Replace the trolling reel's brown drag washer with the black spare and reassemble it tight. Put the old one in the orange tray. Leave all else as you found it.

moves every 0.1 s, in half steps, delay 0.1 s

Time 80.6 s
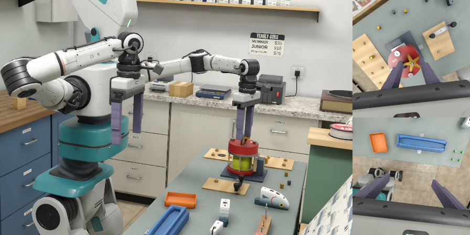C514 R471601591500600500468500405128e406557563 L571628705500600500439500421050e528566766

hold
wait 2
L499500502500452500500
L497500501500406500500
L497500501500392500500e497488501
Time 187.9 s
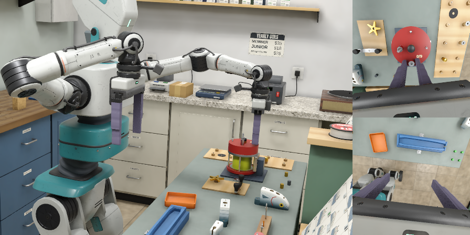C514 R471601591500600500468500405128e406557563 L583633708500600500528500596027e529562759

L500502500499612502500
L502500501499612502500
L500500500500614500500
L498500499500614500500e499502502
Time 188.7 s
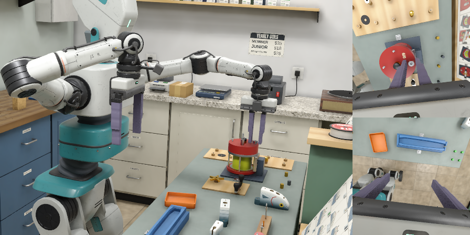C514 R471601591500600500468500405128e406557563 L584633708500600500594500466027e530566760

L500500500500612500500
L500500500500612500500
L502500501500614500500e501500498
L500502500500606500481
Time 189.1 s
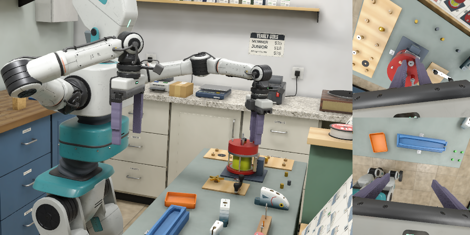C514 R471601591500600500468500405128e406557563 L584633708500600500524500403027e530568761

L500500500500564500500
L499500502502522501500
L500500500
L500500500500500500500
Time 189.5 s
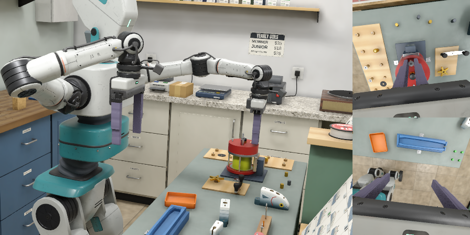C514 R471601591500600500468500405128e406557563 L584633708500600500474500403017e530568760

hold
hold
L500500500500452500500
L500500500500402500500
L500500500500388500500
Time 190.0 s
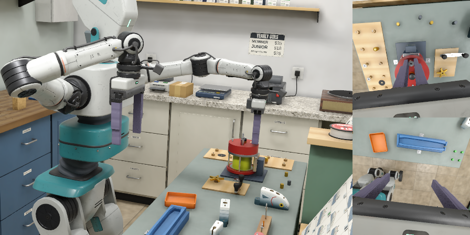C514 R471601591500600500468500405128e406557563 L584633708500600500488500401016e530568760

L500500500500388500500
L500500500500386500500e498490499
L500500500500386500500
L500500500500388500500
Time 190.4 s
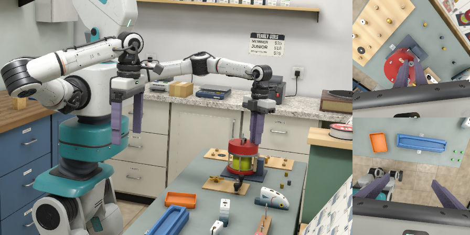C514 R471601591500600500468500405128e406557563 L584633708500600500560500420016e530566760

L500500500500388500500
L500500500500386500500
L500500500500386500500e498488496
L500500500500386500500
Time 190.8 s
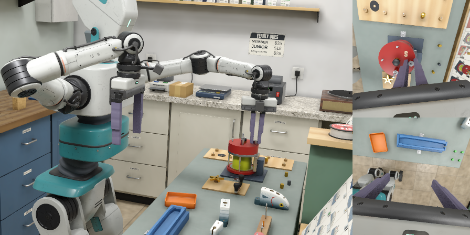C514 R471601591500600500468500405128e406557563 L584633708500600500600500505016e530565760

L500500500500386500500
L500500500500388500500
L500500500500388500500
L500500500500386500500
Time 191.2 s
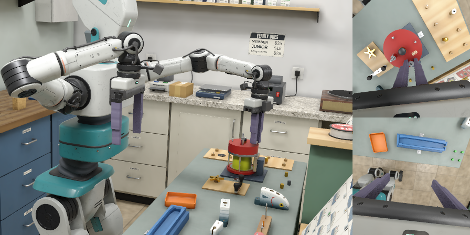C514 R471601591500600500468500405128e406557563 L584633708500600500561500579016e529563760

L500500500500386500500e499488494
L500500500500388500500
L500500500500388500500
L500500500500386500500
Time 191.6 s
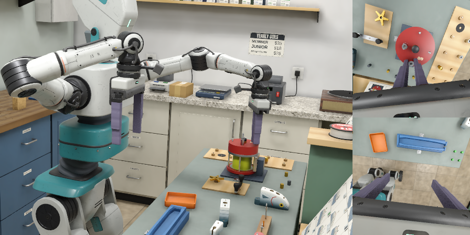C514 R471601591500600500468500405128e406557563 L584633708500600500479500598016e529561759

L500500500500386500500e497486493
L498498499500386500500
L498496499500386500500
L500496500500388500500
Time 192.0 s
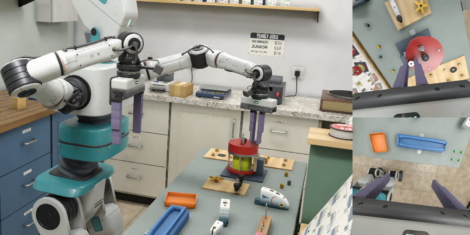C514 R471601591500600500468500405128e406557563 L584633708500600500411500547016e528558758

L500496500499396502500
L500496500499434502500
hold
hold
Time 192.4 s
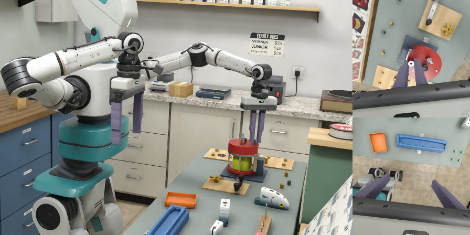C514 R471601591500600500468500405128e406557563 L584632708500600500403500478016e527557757

hold
L500490500
L500476500
L498466503
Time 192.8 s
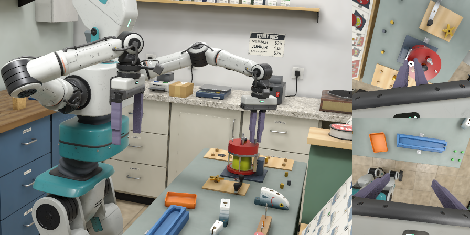C514 R471601591500600500468500405128e406557563 L584631708500600500403500477016e527556757

L495466511500504500500
L488476528500514500500
L481488547502524501500e483482547
L474500564500540500500
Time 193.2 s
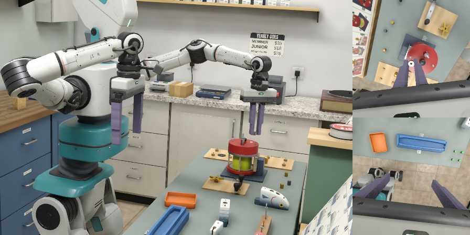C514 R471601591500600500468500405128e406557563 L582625711500600500402500481016e526553761

L466510576500554500500
L461520587502566501500
L459528595501572503500
L458534597501574503500e464544601
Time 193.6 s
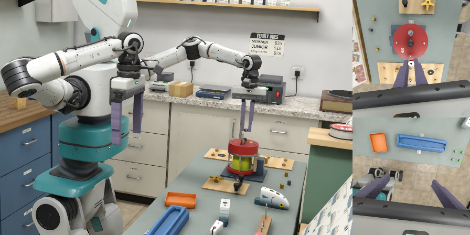C514 R471601591500600500468500405128e406557563 L576626725501600500401501514016e520553779

L459538598502576501500
L459542598502576501500
L459546595500576500500
L461552592500578500500
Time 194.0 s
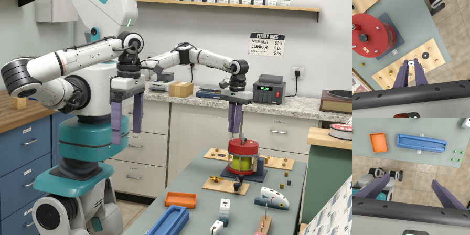C514 R471601591500600500468500405128e405557563 L566635749500600500430500571016e511563800

L463554586502576501500
L466556576502568501500
L471554565502560501500
L480552549500544500500
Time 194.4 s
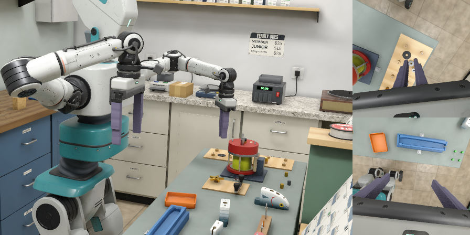C514 R471601591500600500468500405128e405557563 L558647768500600500479500598016e498573814

L488548533500528500500
L493538517500514500500
L497530508
L499524502
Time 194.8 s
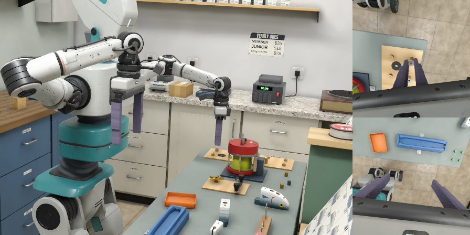C514 R471601591500600500468500405128e405557563 L554657776500600500503500600016e493578818

L500518500500500500510
L500510500
hold
hold
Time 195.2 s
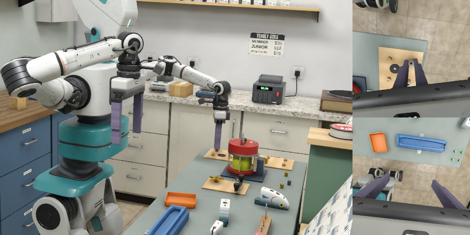C514 R471601591500600500468500405128e406557563 L554661776500600500503500600016e493579817

hold
hold
hold
hold
L500486500
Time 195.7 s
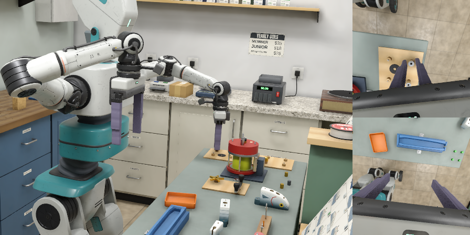C514 R471601591500600500468500405128e406557563 L554661776500600500503500600026e493579817

L501470498500500500508
L502452494500506500500
L503440488500514500500
L509432468500534500500
